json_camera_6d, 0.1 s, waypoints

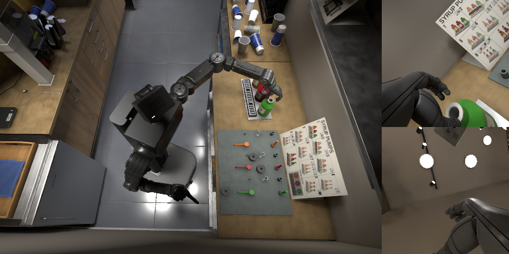R 1 307 852, 65 21 -73, -52 -58 -63, 81, tips 13 -10 103, 18 89 104, 3 90 105, -11 90 102, -24 88 86. L 518 -180 1260, 2 42 91, -98 -18 10, 42, tips 13 -12 105, 20 -66 106, 5 -66 106, -9 -35 52, -19 -34 48. Base. Camera 1275, -1 -42 -91
{"right": {"position": [0.001, 0.307, 0.852], "rotation": [0.558, -0.787, 0.262, -0.521, -0.578, -0.628], "gripper": 0.081, "thumb": [0.013, -0.010, 0.103], "index": [0.018, 0.089, 0.104], "middle": [0.003, 0.090, 0.105], "ring": [-0.011, 0.090, 0.102], "little": [-0.024, 0.088, 0.086]}, "left": {"position": [0.518, -0.180, 1.260], "rotation": [-0.210, 0.888, -0.409, -0.978, -0.183, 0.103], "gripper": 0.042, "thumb": [0.013, -0.012, 0.105], "index": [0.020, -0.066, 0.106], "middle": [0.005, -0.066, 0.106], "ring": [-0.009, -0.035, 0.052], "little": [-0.019, -0.034, 0.048]}, "base": [0.000, 0.000, 0.000]}

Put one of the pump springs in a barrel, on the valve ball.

{"right": {"position": [0.001, 0.308, 0.852], "rotation": [0.552, -0.790, 0.266, -0.516, -0.574, -0.635], "gripper": 0.081, "thumb": [0.013, -0.010, 0.103], "index": [0.018, 0.089, 0.104], "middle": [0.003, 0.090, 0.105], "ring": [-0.011, 0.090, 0.102], "little": [-0.024, 0.088, 0.086]}, "left": {"position": [0.506, -0.109, 1.224], "rotation": [-0.208, 0.889, -0.408, -0.978, -0.183, 0.102], "gripper": 0.042, "thumb": [0.013, -0.012, 0.105], "index": [0.020, -0.067, 0.106], "middle": [0.006, -0.067, 0.106], "ring": [-0.009, -0.034, 0.053], "little": [-0.019, -0.034, 0.048]}, "base": [0.000, 0.000, 0.000]}
